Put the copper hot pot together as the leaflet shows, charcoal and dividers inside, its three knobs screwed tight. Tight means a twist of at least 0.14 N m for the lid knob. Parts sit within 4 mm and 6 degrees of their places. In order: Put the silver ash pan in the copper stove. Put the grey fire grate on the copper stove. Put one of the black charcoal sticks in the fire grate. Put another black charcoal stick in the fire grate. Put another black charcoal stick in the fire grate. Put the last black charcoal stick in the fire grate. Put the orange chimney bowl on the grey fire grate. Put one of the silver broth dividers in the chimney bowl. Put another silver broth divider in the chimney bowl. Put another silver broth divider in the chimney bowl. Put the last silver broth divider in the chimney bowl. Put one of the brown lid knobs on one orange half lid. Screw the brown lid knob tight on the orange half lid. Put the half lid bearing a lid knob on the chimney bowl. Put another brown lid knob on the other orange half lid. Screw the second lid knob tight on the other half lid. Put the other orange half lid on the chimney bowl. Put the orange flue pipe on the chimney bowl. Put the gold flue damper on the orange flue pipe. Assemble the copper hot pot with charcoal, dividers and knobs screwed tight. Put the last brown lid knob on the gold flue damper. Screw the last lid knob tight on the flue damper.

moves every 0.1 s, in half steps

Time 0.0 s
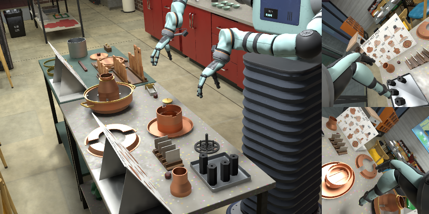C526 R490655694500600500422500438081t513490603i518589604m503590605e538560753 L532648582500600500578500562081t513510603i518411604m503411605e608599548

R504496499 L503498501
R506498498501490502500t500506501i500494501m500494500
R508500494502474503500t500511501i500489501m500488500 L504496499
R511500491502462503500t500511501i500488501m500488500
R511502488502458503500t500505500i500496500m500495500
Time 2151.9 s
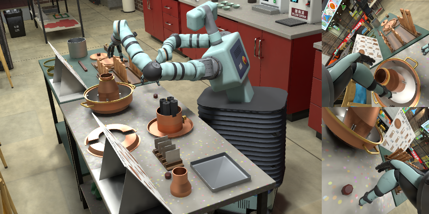C526 R470714770500600500405500532081t513489603i518589604m504590605e512672835 L430660735500600501564500424081t513511603i518411604m503410606e480656666

hold
hold
hold
hold
hold
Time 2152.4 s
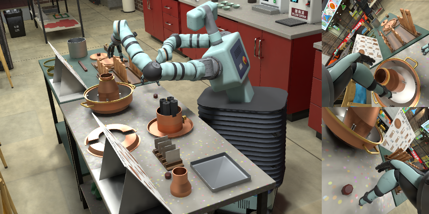C526 R469715771500600500405500532081t513489603i518589604m504590605e512672835 L430661735501600501564500424081t513511603i518411604m503410606e479656667

hold
hold
B502498500
B511490500
B521481500
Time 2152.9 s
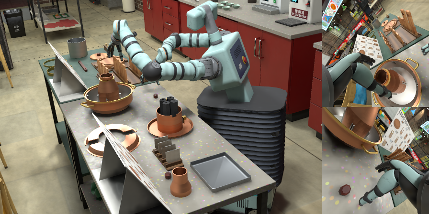C526 R468714773500600501405500532081t513489603i518589604m504590605e511673838 L429660738500600501565501424081t513511603i518411604m503410606e478656669

B525477500
B521480500
B511489500
hold
hold
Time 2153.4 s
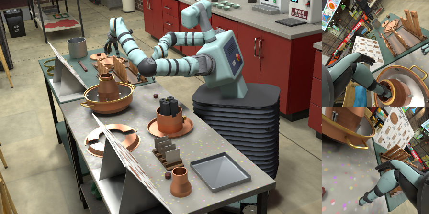C526 R464714784500600500405500532081t513489603i518589604m504590605e506672848 L425660748500600501564500424081t513511603i518411604m503410606e474656679

hold
hold
hold
hold
hold
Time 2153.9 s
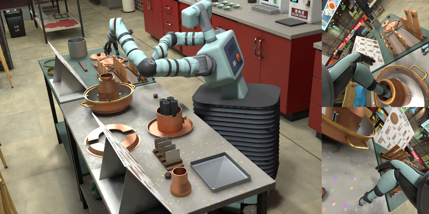C526 R464715784500600500405500532081t513489603i518589604m504590605e506672849 L424661749501600500564500424081t513511603i518411604m503410606e474656680

hold
hold
hold
hold
hold
hold
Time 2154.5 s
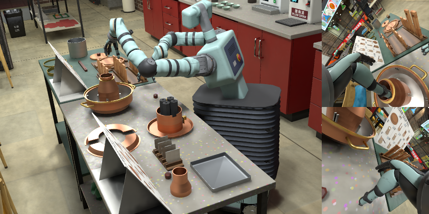C526 R464715784500600500405500532081t513489603i518589604m504590605e506672848 L424661748501600501564500424081t513511603i518411604m503410606e474656680

hold
hold
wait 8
B496504500
B487514499
B478523498
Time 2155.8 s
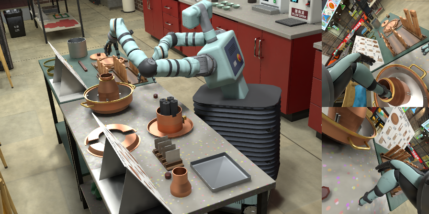C526 R465715782500600499405501532081t513489603i518589604m504590605e508672845 L425661747501600500564499423081t513511603i518411604m503410606e475656676

B475526499
B479521499
B489511499
hold
hold
